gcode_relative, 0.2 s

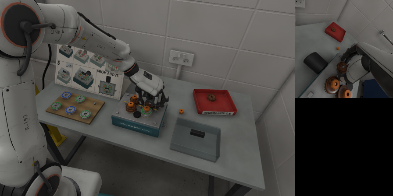R 534 -225 103, -1 -1 -100, 6 -100 1, 54, tips 21 29 177, 34 104 178, 9 104 178, -14 57 94, -30 56 84. Base. Camera -69 -294 699, 72 10 -68, 18 -98 4

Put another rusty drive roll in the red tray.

G91 G1 X0.0 Y0.0 Z0.0 A0.0 B0.0 C0.0 S44.0
M100 (thumb) 0.7 4.7 0.0
M100 (index) 0.0 -4.0 0.0
M100 (middle) 0.0 -4.9 0.0
